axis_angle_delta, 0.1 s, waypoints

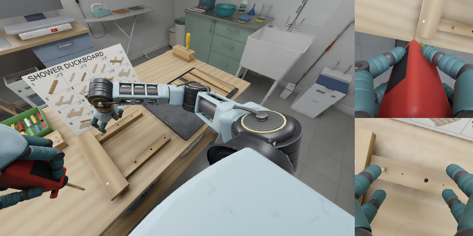R 571 -90 89, 39 9 -92, 27 -96 2, 78, tips 19 -47 131, 19 47 131, -19 47 131, -19 -47 131. L 330 76 300, 0 0 -100, 20 -98 0, 16, tips 21 16 129, 19 -17 130, -19 -16 129, -19 18 130. Base. Head -46 52. Camera 108 -54 553, 43 -44 -78, -71 -70 0

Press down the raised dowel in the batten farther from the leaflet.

right position: -9.2 -0.8 0.0; rotation: 0.03 0.07 1.00 10.0; gripper: 7.8; thumb: 0.0 0.1 0.0; index: 0.0 0.0 0.0; middle: 0.0 0.0 0.0; ring: 0.0 0.0 0.0
left position: 0.0 0.0 0.1; rotation: 0.89 -0.46 0.00 0.1; gripper: 0.3; thumb: -0.2 -3.0 -1.8; index: 0.0 4.4 -3.1; middle: 0.0 4.5 -4.1; ring: 0.0 -4.4 -3.1
base: 0.0 0.0 0.1
head: 0.2 0.0
